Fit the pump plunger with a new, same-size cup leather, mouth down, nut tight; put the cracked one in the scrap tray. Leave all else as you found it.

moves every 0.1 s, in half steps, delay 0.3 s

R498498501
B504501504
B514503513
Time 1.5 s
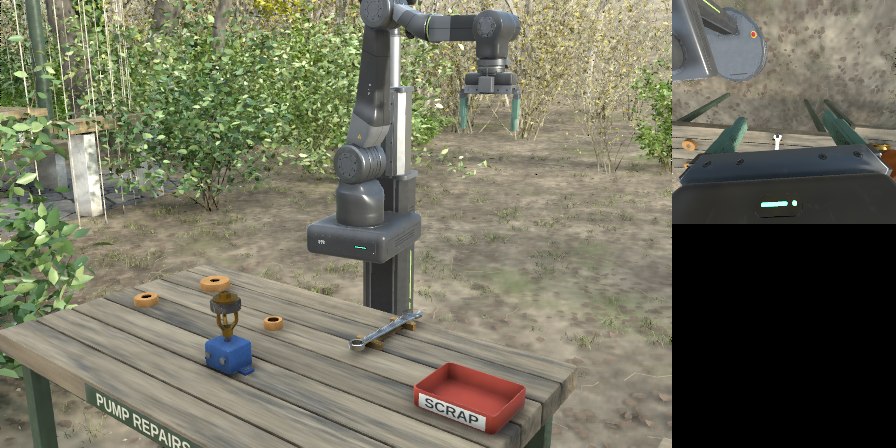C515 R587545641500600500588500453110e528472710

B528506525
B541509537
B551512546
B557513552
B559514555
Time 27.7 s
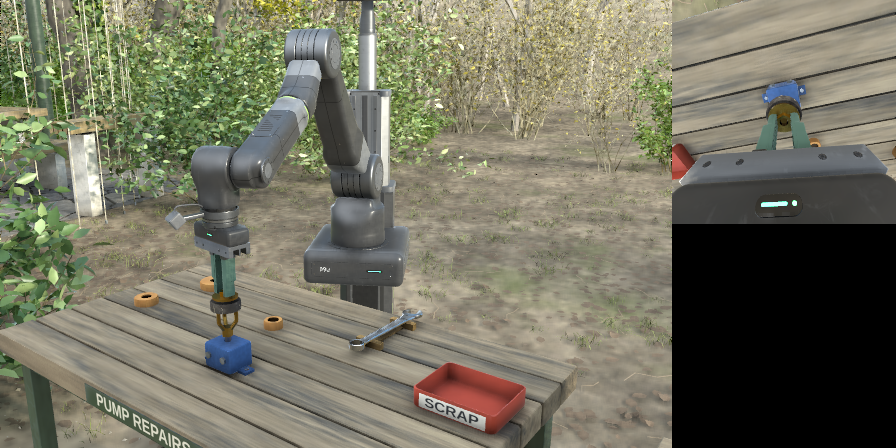C515 R445607530500600500420500560018e485500598

hold
R502494502500500500511
hold
hold
hold
R502498502500504500500
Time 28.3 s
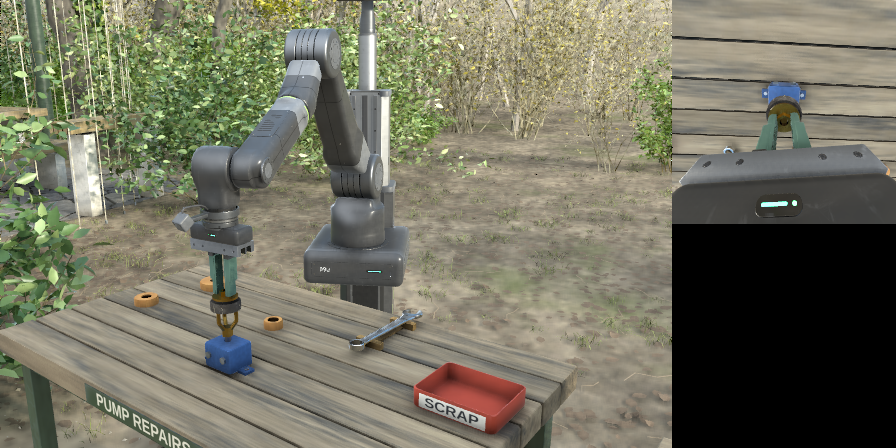C515 R445607530500600500414500550020e485500598

R502500502500528500500
R502500502500558500500
R500500502500586500500
R500500502500604500500
R502498502500612500500
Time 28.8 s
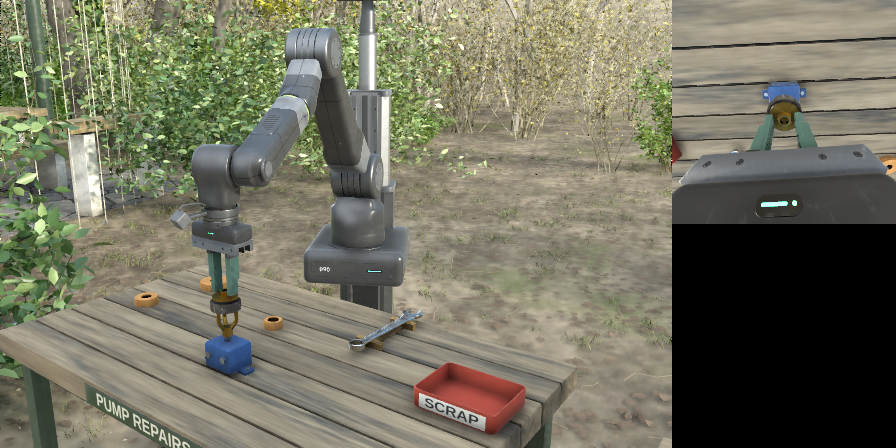C515 R445606530500600500427500568029e486500599

R502498502500614500500
R502498502500614500500
R500500502500614500500
R500500502500614500500
R500498502500614500500
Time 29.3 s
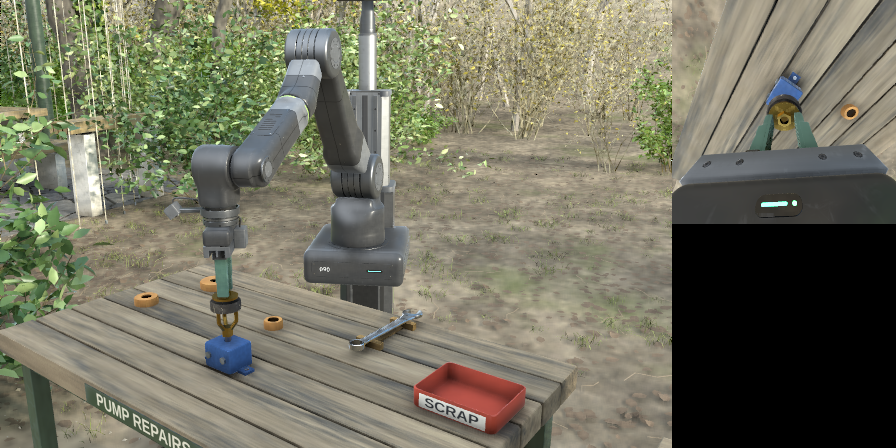C515 R445606530500600500520500598029e485500599

R502498502500616500500
R502498502500616500500
R502500502500614500500
R500500502500614500500
R500498502500614500500
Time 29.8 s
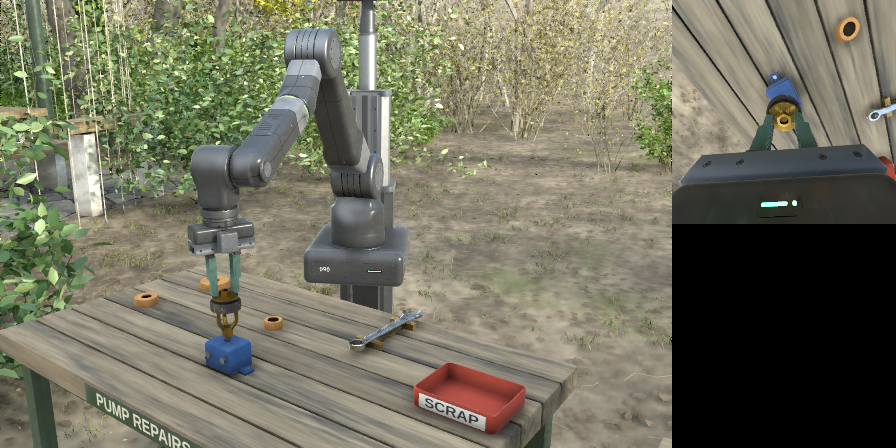C515 R445607530500600500596500528029e485500599

R500498502500614500500
R502498502500614500500
R502500502500614500500
R502498502500614500500
R500498502498614500500
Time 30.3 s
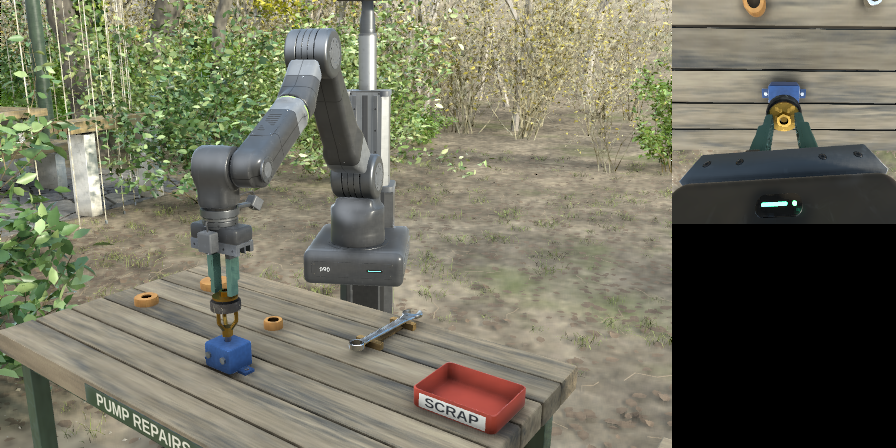C515 R445607530500600500571500430029e485500599

R500498502498614500500
R502500502500614500500
R502500500500614500500
R502498502500612500500
R500498502500596500500
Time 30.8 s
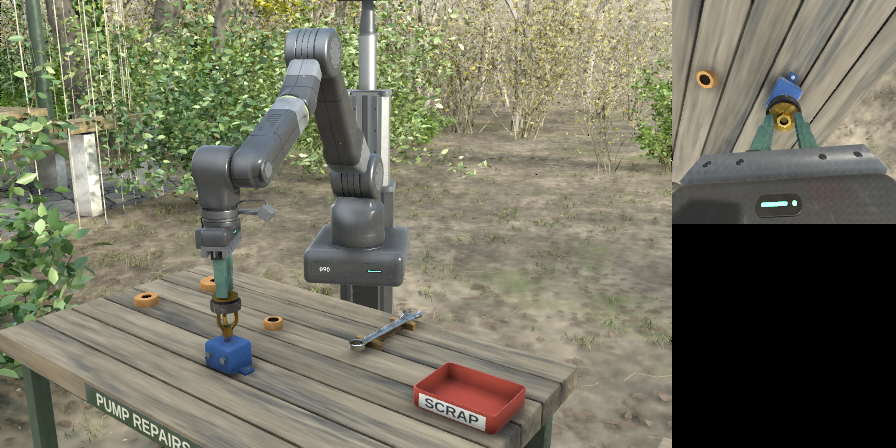C515 R445607530500600500472500404029e485500599

R500498502500574500471
R502498502500540500500
R502498502500514500500
hold
hold
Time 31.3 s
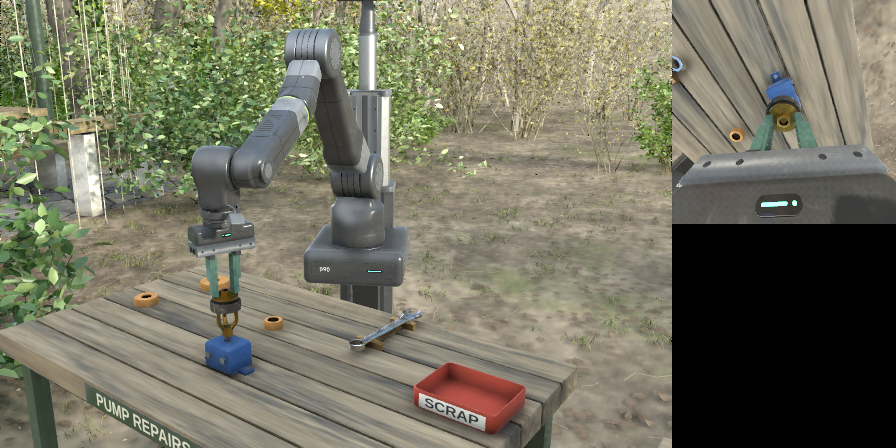C515 R445607530500600500414500450029e485500598

hold
R500500502500494500500
R500498502500470500500
R500498502500442500500
R500498502498416500500
R500498502498396500500
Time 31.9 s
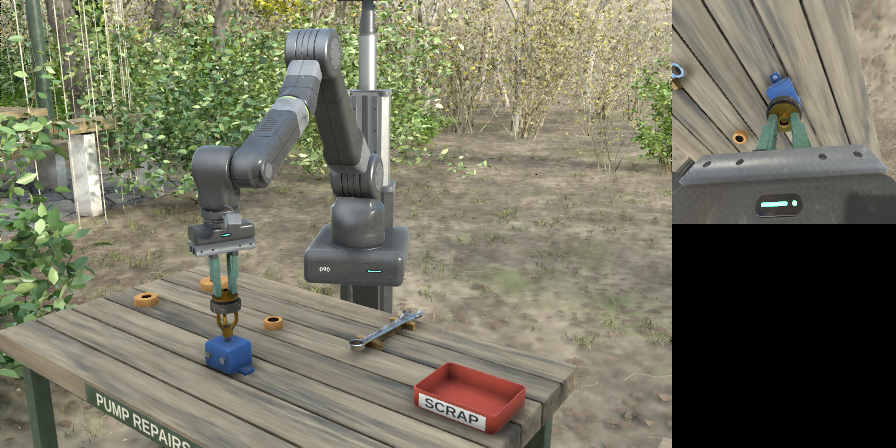C515 R445607530500600500415500447018e485500598

R500498502500388500500
R500498502500386502500
R500498502500386502500
R500498500500384500500
R500498500500384500500
